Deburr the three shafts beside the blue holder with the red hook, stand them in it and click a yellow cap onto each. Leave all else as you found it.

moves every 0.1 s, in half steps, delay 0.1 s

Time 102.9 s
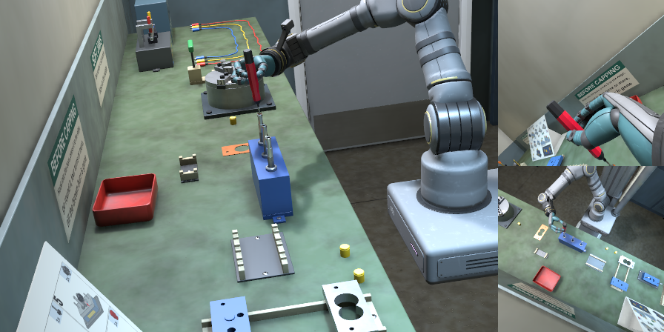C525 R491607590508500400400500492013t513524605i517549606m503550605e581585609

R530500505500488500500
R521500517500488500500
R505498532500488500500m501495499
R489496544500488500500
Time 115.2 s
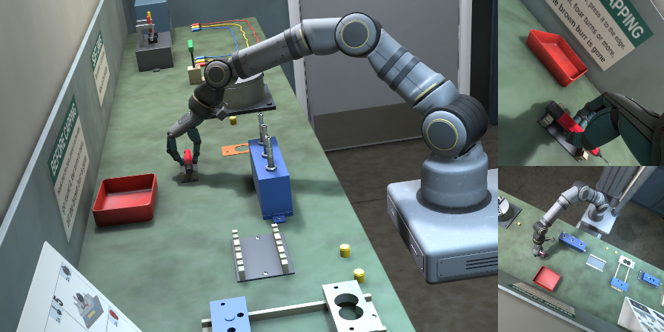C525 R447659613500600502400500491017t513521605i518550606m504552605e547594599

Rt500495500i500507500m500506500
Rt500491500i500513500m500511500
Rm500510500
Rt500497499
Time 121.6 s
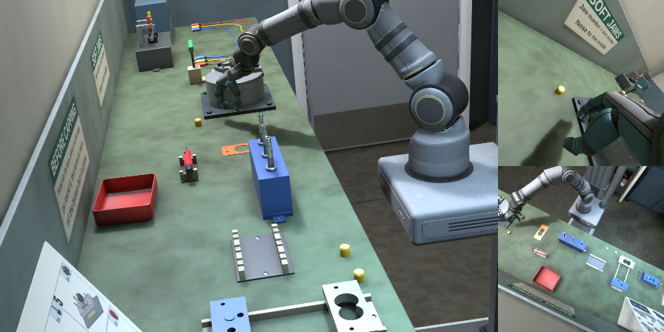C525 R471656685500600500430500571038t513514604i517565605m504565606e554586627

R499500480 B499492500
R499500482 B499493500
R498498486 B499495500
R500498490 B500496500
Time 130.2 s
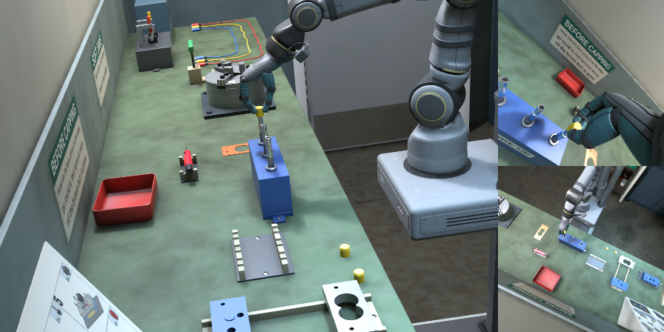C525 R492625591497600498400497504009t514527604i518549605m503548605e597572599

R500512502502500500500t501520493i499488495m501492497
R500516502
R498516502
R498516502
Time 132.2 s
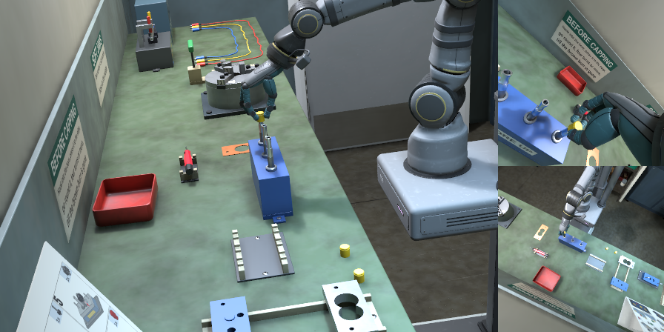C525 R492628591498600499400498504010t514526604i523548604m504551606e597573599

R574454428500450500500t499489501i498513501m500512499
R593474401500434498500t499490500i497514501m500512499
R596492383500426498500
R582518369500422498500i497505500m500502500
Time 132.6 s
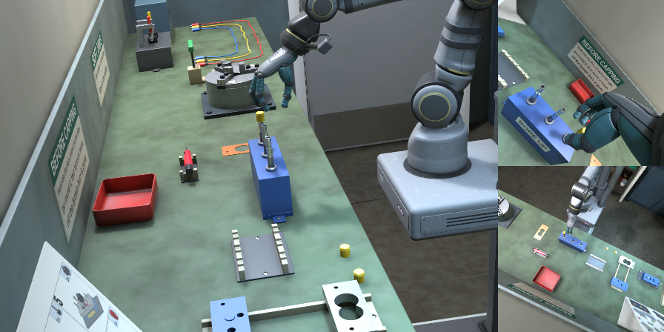C525 R502620582498600499402498481031t513518605i521560605m503562605e606574599

R566542360500422498500t500498500
R546562357500424498500
R534574357500426498500
R529580357500428498500
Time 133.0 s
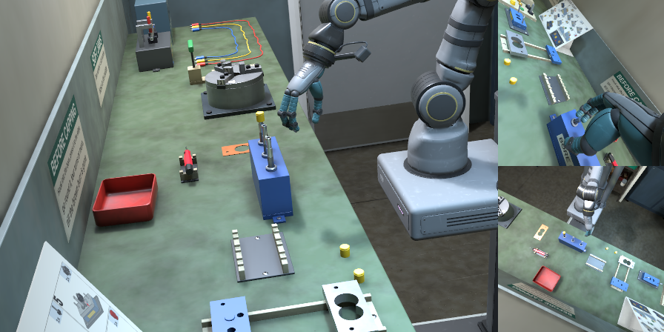C525 R515625559499600499419499441038t513514604i518564605m504565605e608574604

R527582357500428498500
R527584357498430498500
R527584357498430498500
R524578365498434500500
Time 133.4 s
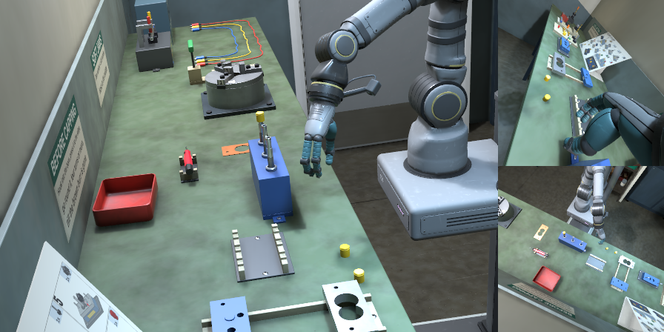C525 R520638536500600500449500414038t513514604i518565605m504565605e591571605

R522572379498440500500
R517566408498456500500
R512560440498470500500
R505542470
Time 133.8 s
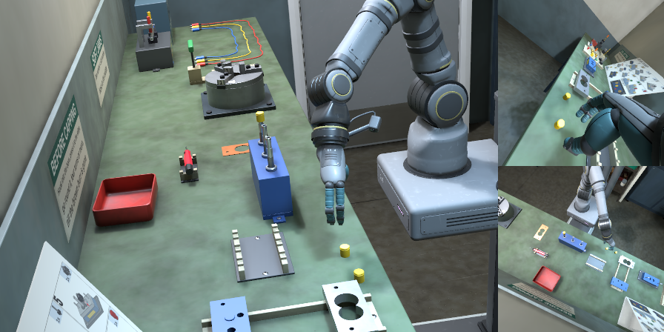C525 R524650516501600500482500402038t513514604i518565605m504565605e570574599

hold
hold
hold
R500500502
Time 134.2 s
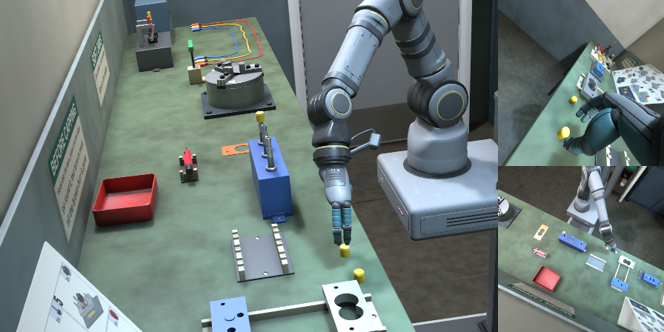C525 R525656512501600500488500401038t513514604i518565605m504564605e565576597

hold
R500504502t500505500i500495500m500495500
R498512504
R498522504502500500500t500505500i500495500m500495500
R498532504t500504500i500495500m500495500
R498534504t500504500i500495500m500495500
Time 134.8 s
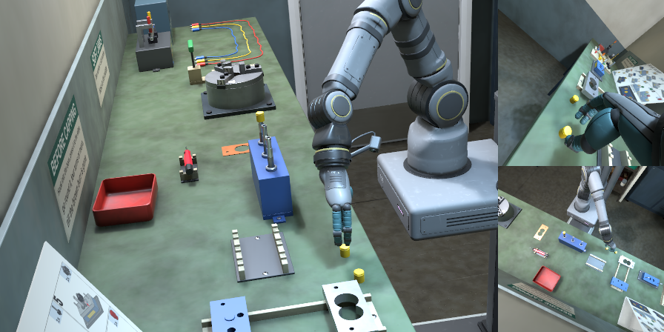C525 R525657512501600500488500401029t513518604i518560605m504560605e565577597

R500532504i500495500m500495500
R500524504t500504500i500495500m500495500
R500514502t500504500i500495500m500495500
Rt500504500i500495500m500495500
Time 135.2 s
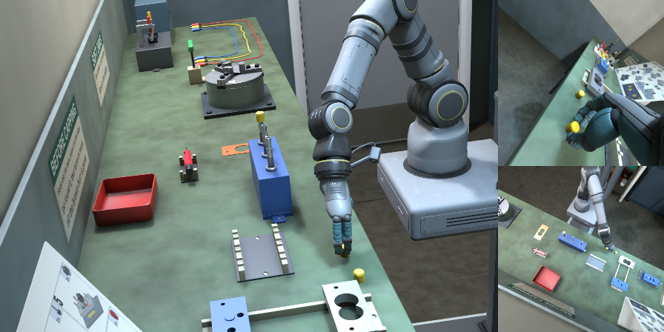C525 R525663512501600500488501401019t513522604i518554605m504554605e562578596

Rt500504500i500495500m500495500
Rt500499500m500495500
Rt500501500i499498500m500499500
Rt500508498i499495498m500499499
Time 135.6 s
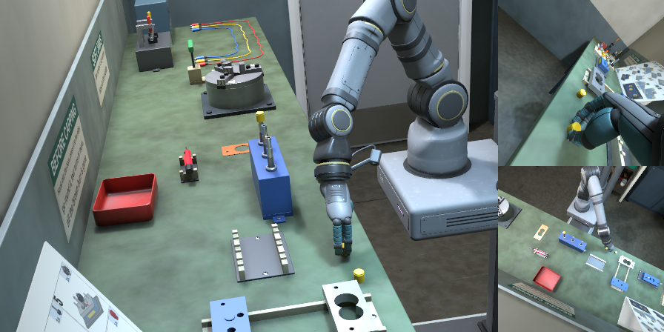C525 R525664512501600500488500401012t513524605i518549606m504548606e562578596

Rt501516496i499492497m500498498
Rt502520493i499489495m500495497
Rt502518494
Ri499488495m500493497
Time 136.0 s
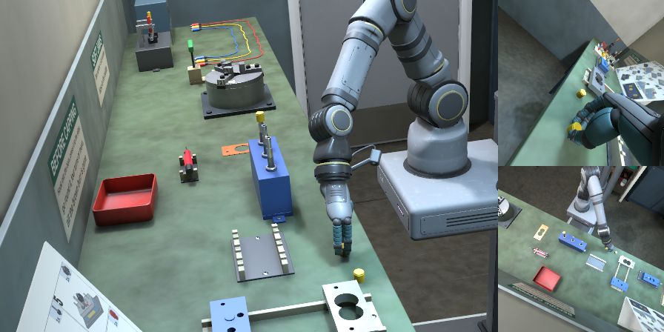C525 R525664512501600500488500401009t513526604i517549605m503548605e562578596

Ri500487495
hold
hold
R494474510498504502500
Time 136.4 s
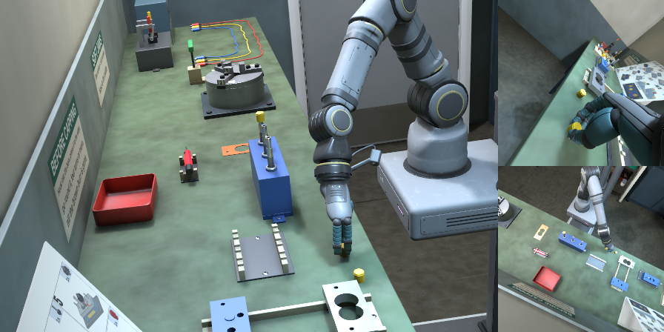C525 R525664512501600500488500401008t513527604i518548605m503547605e562578596

R487448522498510502500m501495498
R470422551498526502500
R456412579500540500500
R441406600500550500500
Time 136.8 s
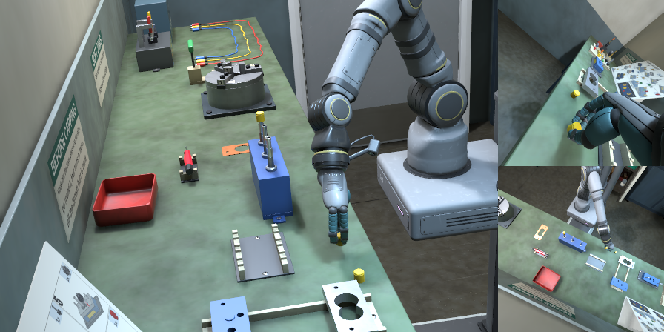C525 R523657515500600499483499401008t513527604i519548605m503547605e566576598

R435402610500556500500
R432402614500558500500
R432402616500558500500
R430402616500558498500
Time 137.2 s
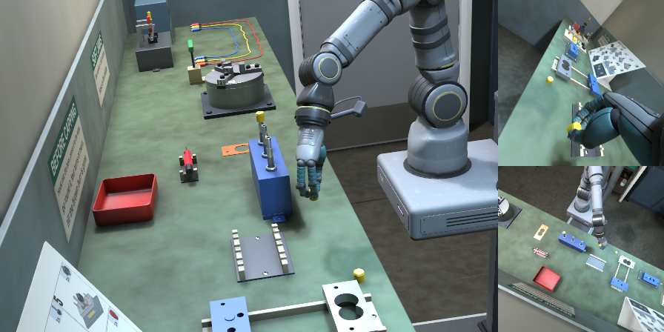C525 R513642532499600499454499411008t513527604i519548605m503547605e581572603

R432404614500558498500
R435410608500558498500
R443422598502558500500
R458456571502550500500
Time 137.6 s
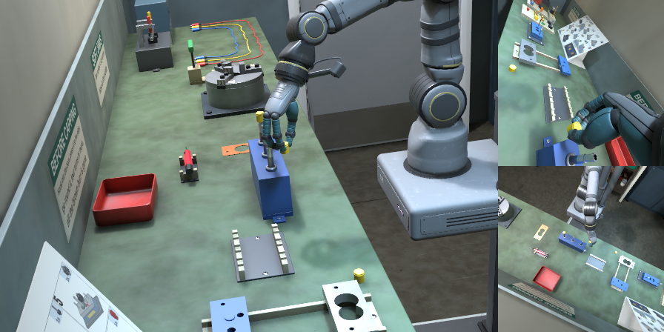C525 R501626550500600499427499431008t513527604i519548605m503547605e588571605

R473488545502538500500
R487506520500522500500
hold
hold
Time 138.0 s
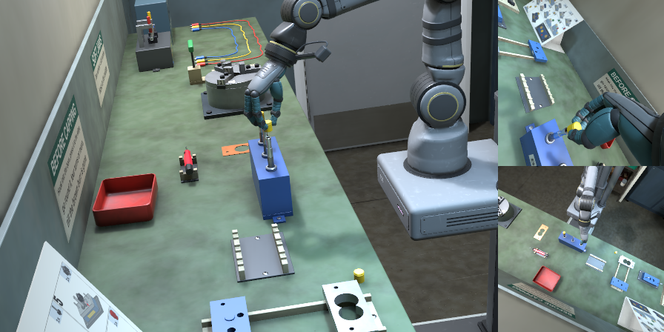C525 R496621560500600499413500451008t513527604i519548605m503547605e589571605

hold
R498506498498500502500
R498510496496500504500
R498514496
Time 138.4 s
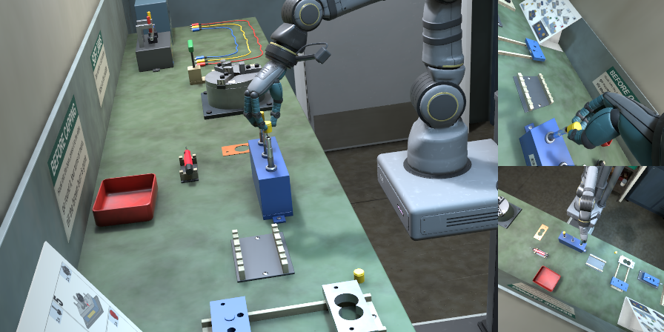C525 R496621560500600499412499452008t513527604i519548605m503547605e589571605

R498512498
R498510500
R498510500
R498510502
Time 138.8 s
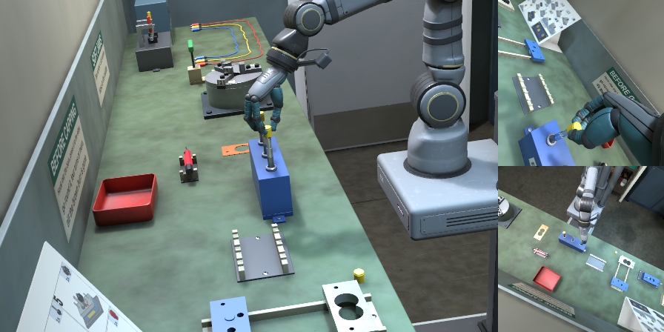C525 R495623559498600498412497452008t513527604i519548605m503547605e590571605

R500510502
hold
hold
hold
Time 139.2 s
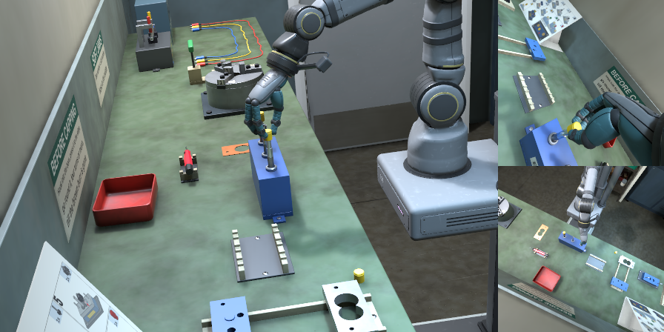C525 R495625559498600498412497452008t513527604i519548605m503547605e590571605

R498504500t502521492i498486494m501494497
R496510500t503527488i498482492m501491496
R498516500t503528487i498481491
R498516502
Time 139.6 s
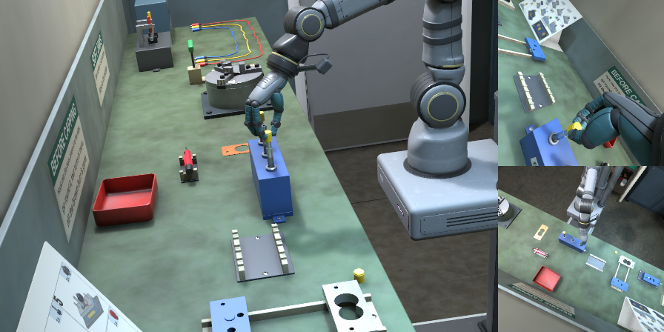C525 R495626559498600498412497452008t513527604i516549605m503547605e590571605

R500516502m501490495
R498514502
R498512502
R498514500500500498500
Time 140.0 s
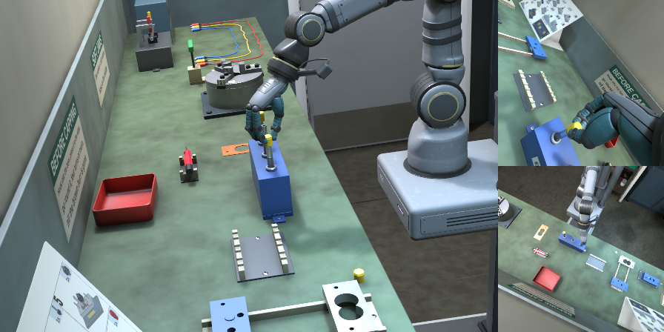C525 R495628559498600498412497452008t513527604i517549605m504548605e589571605

R498516500
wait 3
R498508502t500515495i500490496m500495498
R498500502t500501500i500500501m500499500
R498498502t500499500i500501500m500501500
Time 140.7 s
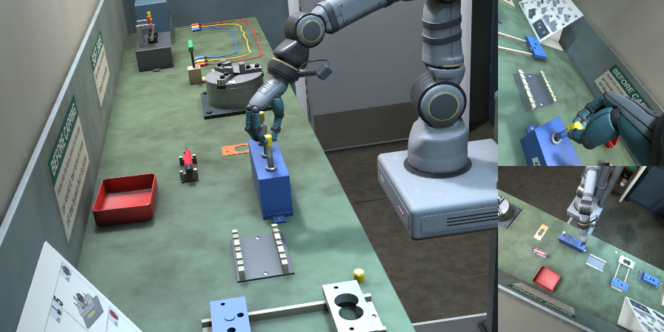C525 R495628559498600497412497452008t513527604i517548605m504547605e589571605

R498496498t500499500i499501500m500502500
R502482490t500499499i500502499m500503500
R511470474t500498500i500503500m500503500
R526484443t500493500i500509500m500510500
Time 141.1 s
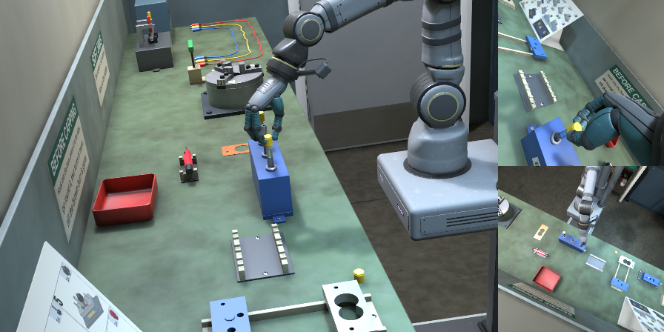C525 R495628559499600498412498452014t513524604i517550606m504550605e589571605

R541514411t500488500i500513500m500514500
R552542386502498498500t500492500
R560556374
R562558370500496498500
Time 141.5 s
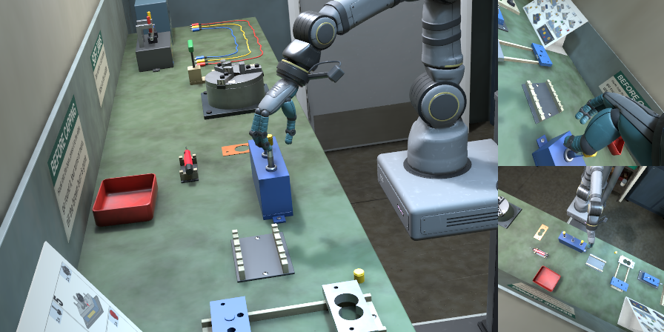C525 R501628546499600498412498452035t513515604i517562605m504563605e588571604

R562558368500496498500
R562558368
R562558368e407522463
R562558368500498500500
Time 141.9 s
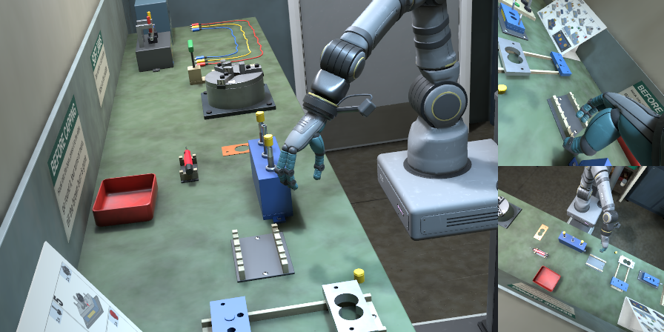C525 R512638525500600500413500450038t513514604i517564605m504565605e579572601

R560558370
R556554378500496500500
R549552391
R536550421
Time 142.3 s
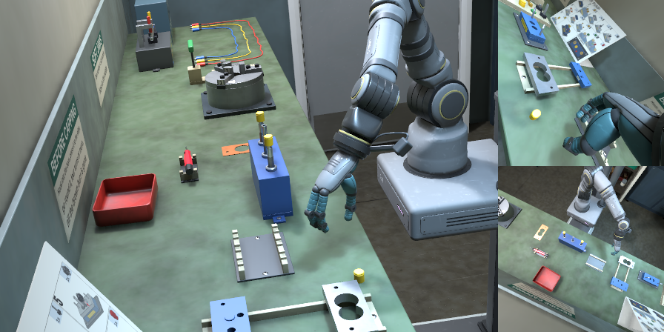C525 R522647503501600500414501449038t513514604i517564605m504565605e564578591

R524550451
R511536478
hold
hold
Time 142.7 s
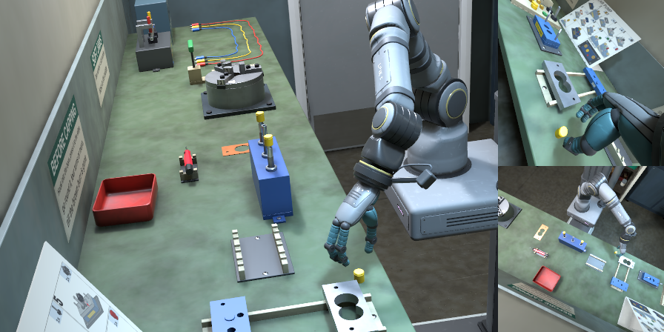C525 R527656492501600500414501448038t513514604i517564605m504565605e560584582

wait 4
R500498502
hold
hold
R502504504t500505500i500495500m500495500
R504514504
R504524504t499505500i500495500m500495500
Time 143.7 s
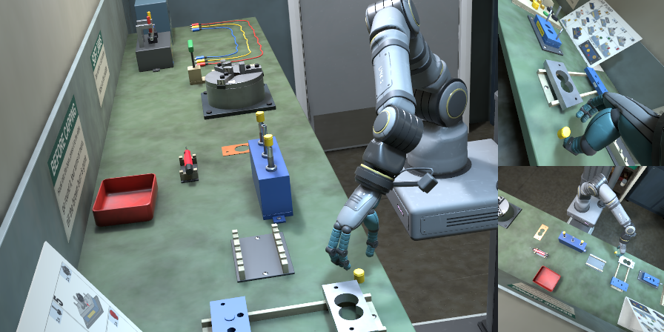C525 R528656492501600500415501448036t513515604i517563605m504564605e560584581

R502532502t499504500i500495500m499495500
R500530502t500504500i500495500m499495500
R500526502500498500500t500504500i500495500m500495500
R500516502t500504500i500495500m500495500
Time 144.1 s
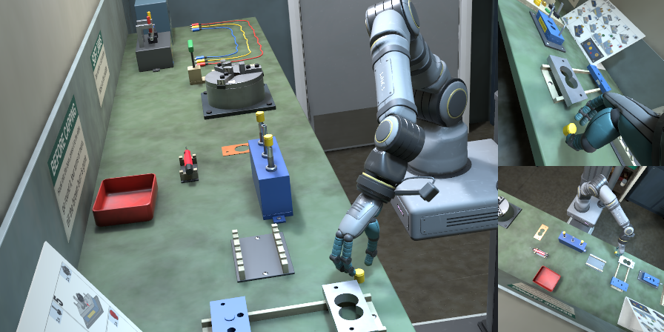C525 R528661492501600500414501448024t513521604i517556605m503557605e560585580

Rt500504500i500494500m500495500
Rt500504500i500494500m500495500
R498500502t500504500i500494500m500495500
Rt500499500i500499500m500494500
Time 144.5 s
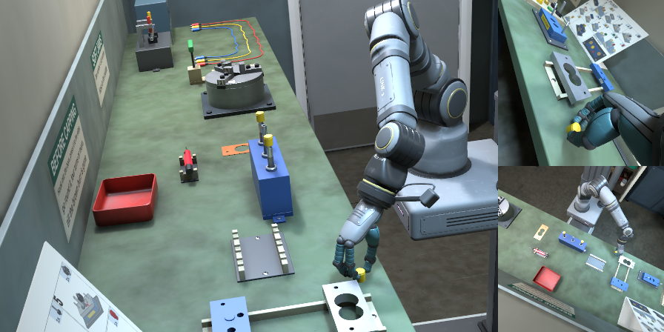C525 R528663492500600500415500447014t513525604i517550606m503551605e560585580

Rm500494500
Rt501507498i500494498m500499499
Rt501515496i500490497m500499498
Ri500492497
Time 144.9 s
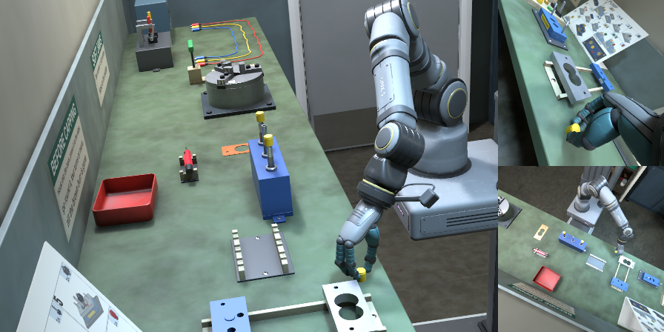C525 R528663492500600500415500447012t513523605i517548606m503547606e560585580

Ri499491497m501497498
Rt501513497m501496498
hold
Rt502513496
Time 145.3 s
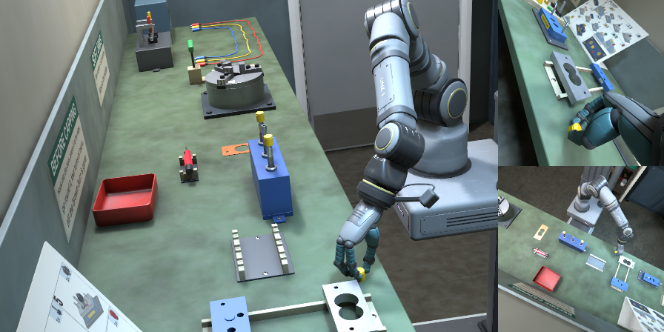C525 R528663492500600500415500447009t512526604i518548606m504548605e560585580

hold
hold
hold
hold
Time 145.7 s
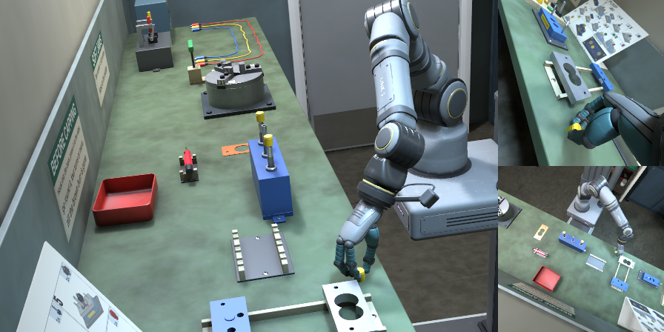C525 R528663492500600500415500447009t513526604i517548606m504548605e560585580

hold
R500500502500502500500t501506498i500495498m500498499
R500498502500502502500t500500501i500499500m500499500
R500488502t500499500i500501500m500501500
R500474502t500499500i500502500m500502500
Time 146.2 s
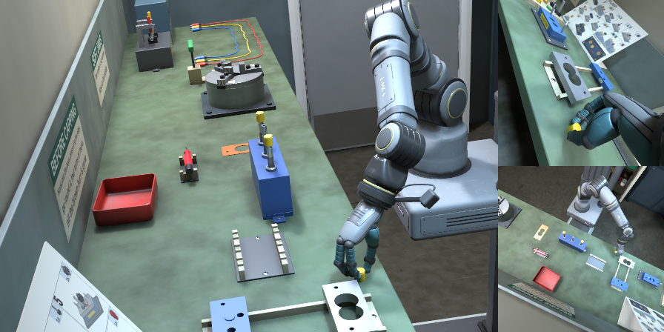C525 R528663492500600500415500448012t512524605i518549606m503549605e560585580

R498460502t500499499i500502500m500503500
R498454502t500498500i500503500m500503500
R498464502t500493500i500511500m500509500
Rt500489500i500514499m500513500
